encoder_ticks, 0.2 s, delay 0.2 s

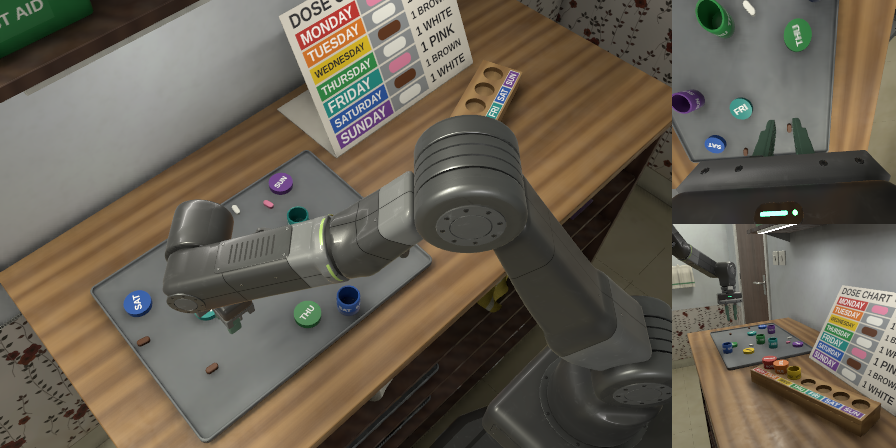R joints -44 45 70 0 65 -44, 518 352 946, 0 0 -100, -100 3 0, 23. Torso joints 451. Base. Camera 45 540 1856, 44 -39 -81, -68 -74 -2
1548,2561,2849,2047,2783,1545,23,451,0,0,2048

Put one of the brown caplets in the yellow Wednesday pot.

1502,2622,2785,2046,2785,1612,23,451,0,0,2048
